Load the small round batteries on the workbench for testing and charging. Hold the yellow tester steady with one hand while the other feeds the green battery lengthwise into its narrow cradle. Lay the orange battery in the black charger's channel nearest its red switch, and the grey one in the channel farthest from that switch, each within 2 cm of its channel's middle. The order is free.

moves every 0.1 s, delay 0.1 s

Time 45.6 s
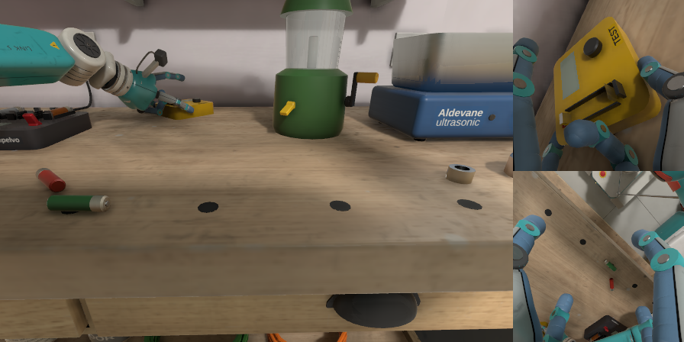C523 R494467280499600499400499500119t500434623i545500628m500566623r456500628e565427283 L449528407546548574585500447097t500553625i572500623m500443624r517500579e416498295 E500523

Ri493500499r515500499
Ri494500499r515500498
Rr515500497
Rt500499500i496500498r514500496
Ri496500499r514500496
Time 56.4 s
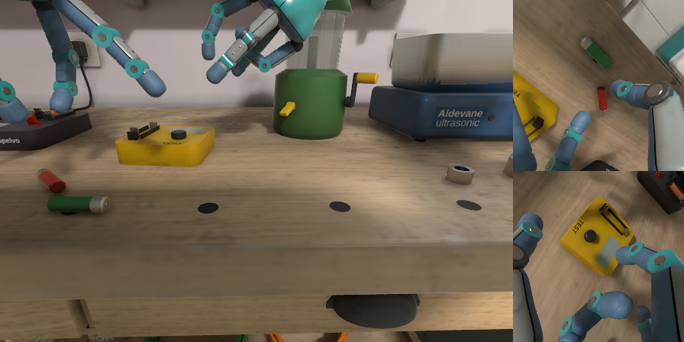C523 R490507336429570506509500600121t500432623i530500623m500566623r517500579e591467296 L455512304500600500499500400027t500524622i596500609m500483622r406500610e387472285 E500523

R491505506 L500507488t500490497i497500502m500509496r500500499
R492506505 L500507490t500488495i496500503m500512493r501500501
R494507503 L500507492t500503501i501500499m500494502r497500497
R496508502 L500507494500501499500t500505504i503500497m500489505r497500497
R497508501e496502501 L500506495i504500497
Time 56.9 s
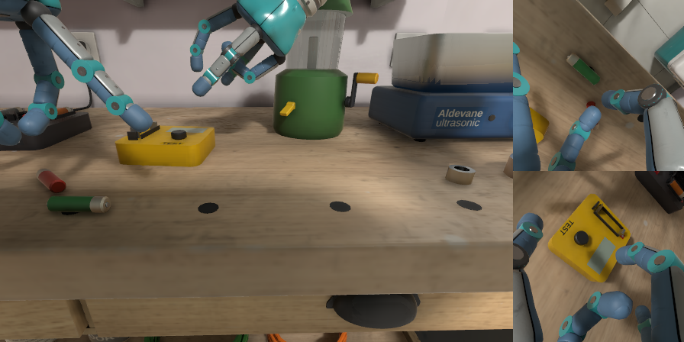C523 R487510338429570506509501600121t500432623i530500623m500566623r517500579e587469297 L455516299500600500499500400012t500516620i591500613m500491619r408500612e386473285 E500523

R498507501 L500504497500500500500t500502502r497500497
R499505500 L500503498m500497501
R500505499 L501503498i503500497
R500502499 Li503500497
R500500499 L500500499
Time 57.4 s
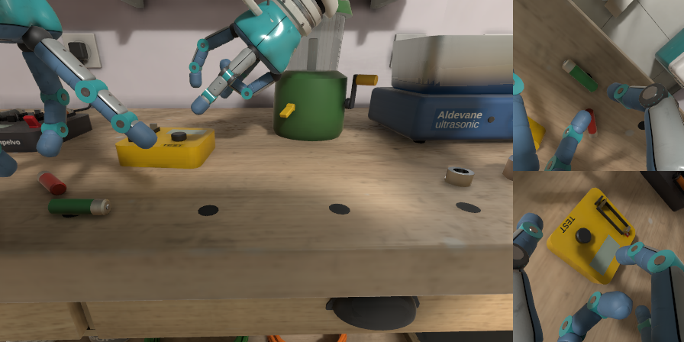C523 R485510338429570507510500600121t500432623i530500623m500566623r517500579e585467296 L455514297500600500498500400026t500520623i594500611m500480623r409500613e384471283 E500523

R500499499 Li502500498
hold
hold
R496505498500499500500 L501503501i502500498
R491511498 L503509503
R487518498 L504516506
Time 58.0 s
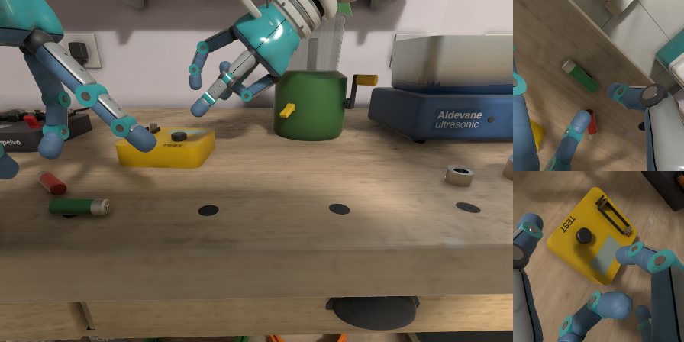C523 R484512338429570506509501600121t500432623i530500623m500566623r517500579e583469297 L455516298500600500498500400026t500520623i592500612m500480623r409500613e385472284 E500523

R486521498501500500500 L505520507i502500498
R489520498 L504519504i504500496
R492515499 L502516500500500500500
R495512500 L501511499
R496510499 L500506499
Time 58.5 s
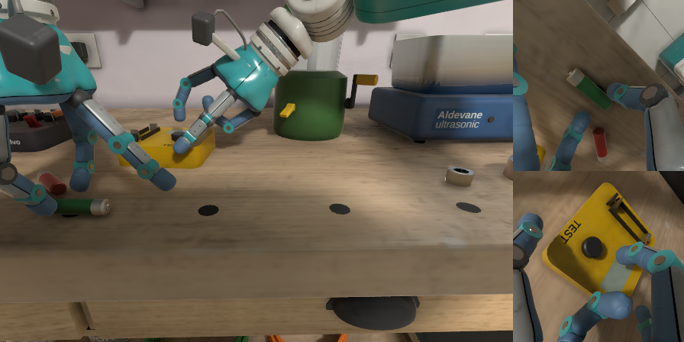C523 R478522337429570506509500600121t500432623i530500623m500566623r517500579e578474297 L457525301500600500498500400026t500520623i592500612m500480623r409500613e386477285 E500523

R498506499 L499502499
hold
hold
Lm500499500
Rt500508500m500496500
Rt500511501m500485503
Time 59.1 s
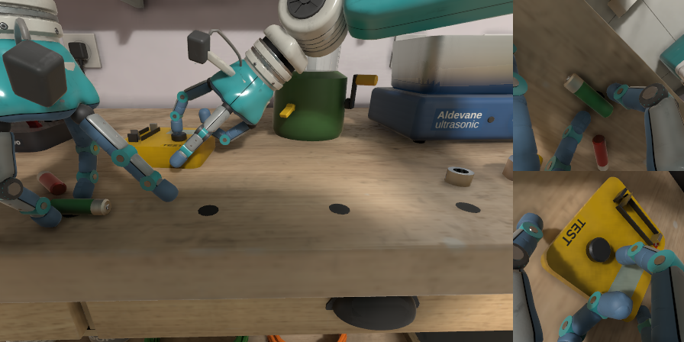C523 R477525337429570507509500600121t500432623i530500623m500566623r517500579e577476297 L457527301500600500498500400026t500520623i592500612m500480623r409500613e386478285 E500523

Rt500511500m500485503 Lt500501500
Rt500509500m500485502
Rt500506499m500489500
Rt500507499m500486500 Lm500499501
Rt500510498m500485500
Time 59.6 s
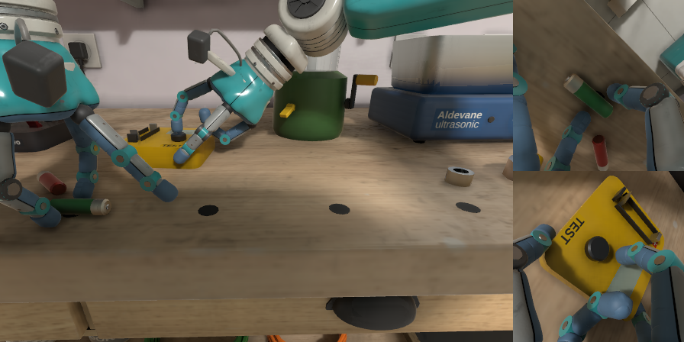C523 R477525337429570507509500600096t500443623i530500623m500553626r517500579e577476297 L457527301500600500498500400027t500520623i592500612m500480623r409500613e386478285 E500523

Rt500512499
Rt500514500
Rt500514501
Rt500515503
hold
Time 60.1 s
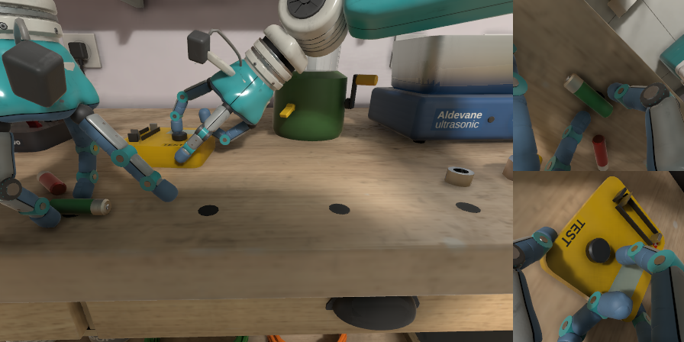C523 R477525337429570507509500600095t500446623i530500623m500555626r517500579e577476297 L457527301500600500498500400027t500520623i592500612m500480623r409500613e386478285 E500523

hold
L500499499t500496500m500503501r495500496
L500498499t500495500m500504500
Lt500495500m500505500
Lt500495500m500506500
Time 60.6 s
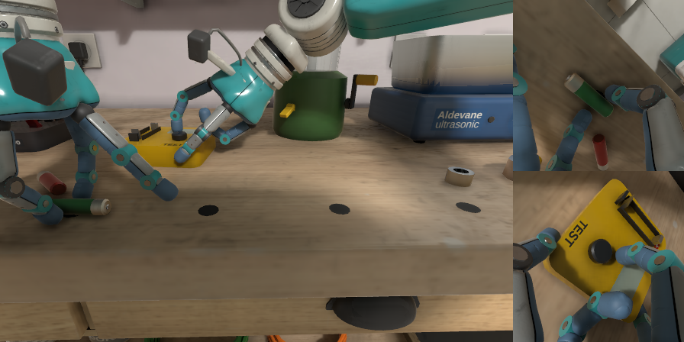C523 R477525337429570506509500600095t500448625i530500623m500556625r517500579e577476297 L457527301500600500498500400021t500517623i592500612m500482623r405500610e386478285 E500523

Lt500495500m500505500
L500498499t500499499m500502499
Lt500495498i503500498m500507497r501500501
Lt500494497i499500500m500510495r504500503
Li497500502m500509496r506500505
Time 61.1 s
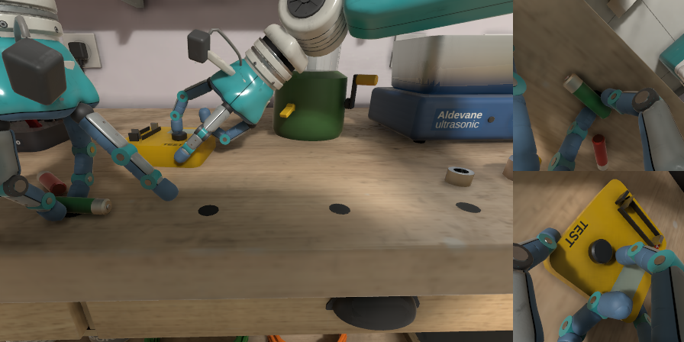C523 R477525337429570506509500600095t500448625i530500623m500556625r517500579e577476297 L457527301500600500498500400010t500512622i593500612m500488622r405500610e386478285 E500523

Li495500504r506500505
L500498499i495500504m500507497r505500504
L500494499i494500504r505500504
L500489499i496500503r503500502
L500479499
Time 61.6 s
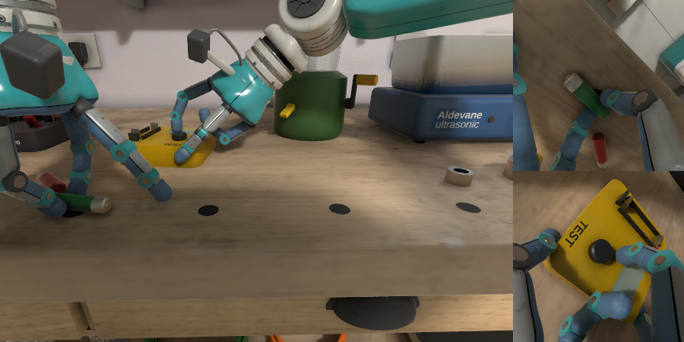C523 R477525337429570506509500600095t500448625i530500623m500556625r517500579e577476297 L457525301500600500498500400010t500512622i586500617m500488623r412500616e386477285 E500523

L500470500500499500500i497500502
L500465505500494500500i500500499
L500465510500487500500
L501474515500480500500i499500500
L502486519500476501500i495500503
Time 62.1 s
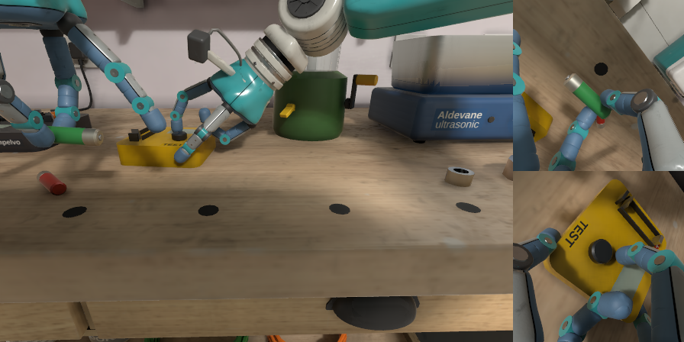C523 R477525337429570506509500600095t500448625i530500623m500556625r517500579e577476297 L457509305500600500516500401010t500512622i585500617m500488623r416500618e388468286 E500523

L502495520500474501500
L502498520500474500500
L501499520500474500500
L501499520500474500500
L501499520501474500500
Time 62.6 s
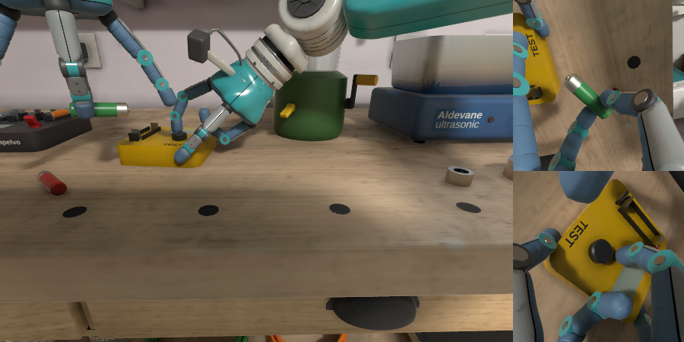C523 R477525337429570506509500600095t500448625i530500623m500556625r517500579e577476297 L457508315500600499556499417010t500512622i579500620m500488623r416500618e391467288 E500523

L501498520501474500500
L501498520500474501500
L502499519500474501500
L502499520501474500500
L501499520501475500500
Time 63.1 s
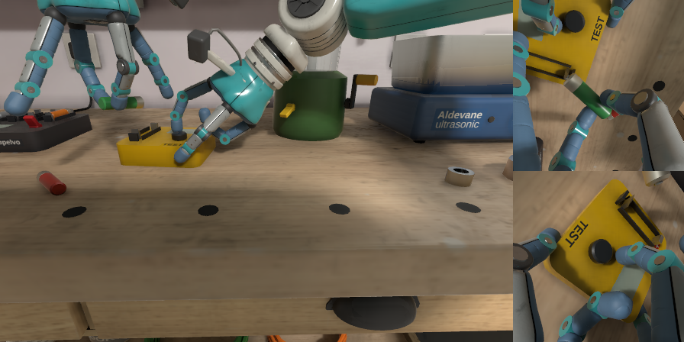C523 R477525337429570506509500600095t500448625i530500623m500556625r517500579e577476297 L458508327500600500591500458010t500512622i579500620m500488623r416500618e397467291 E500523

L501504519500475500500
L501509517500477500500
L501512511500484500500
L501511505501492500500
L500507501
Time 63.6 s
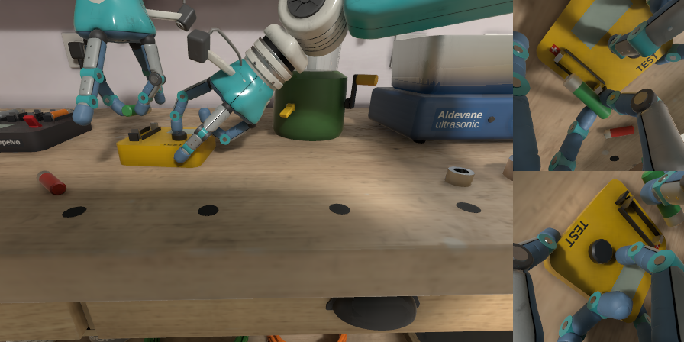C523 R477525337429570506509500600095t500448625i530500623m500556625r517500579e577476297 L459513335500600500600500491010t500512622i579500620m500488623r416500618e401469292 E500523

hold
hold
hold
L500501502500500500500
L499503504500499500500
L499505503
